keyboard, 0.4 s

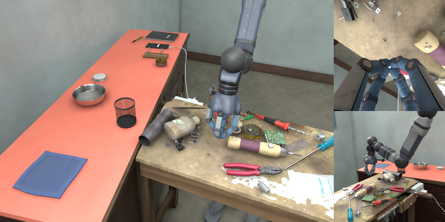R 173 567 650, -7 98 -18, 90 -1 -44, 2, tips 0 -9 146, 10 0 146, 0 9 146, -9 0 146. Base. Camera 667, 0 59 81, 100 0 0

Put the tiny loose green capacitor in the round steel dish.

> x2 B -1 -52 0.0
